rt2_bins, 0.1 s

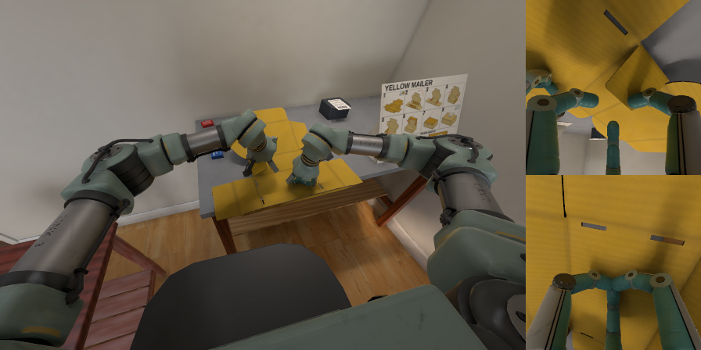R 498 -248 2, 25 1 -97, -93 30 -24, 0, tips 0 -9 132, 7 2 130, -6 4 131. L 575 -151 66, 40 -36 -84, 31 92 -24, 44, tips 0 30 133, 26 -15 133, -26 -15 133. Base. Camera 102 -19 504, 67 -15 -73, -22 -97 0

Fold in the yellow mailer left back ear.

0 128 128 128 128 128 128 255 128 128 128 128 128 128 128 128 128 122 134 136 126 127 127 175 128 128 128 128 128 128 128 128 128 128 128 128
